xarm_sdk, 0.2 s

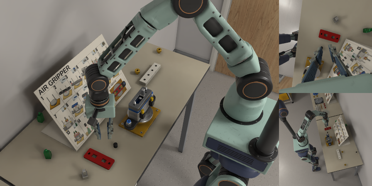R 436 275 139, -1 0 -100, 84 55 -1, 26. Base. Camera -3 801 1054, 34 -61 -72, -87 -50 1
arm.set_servo_cartesian([436.0, 274.8, 139.2, -179.5, -0.1, 123.1])
arm.set_gripper_position(161)
base.move(0.0, 0.0, 0.0)

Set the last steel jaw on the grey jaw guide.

arm.set_servo_cartesian([441.7, 328.9, 114.2, -180.0, 0.0, 130.1])
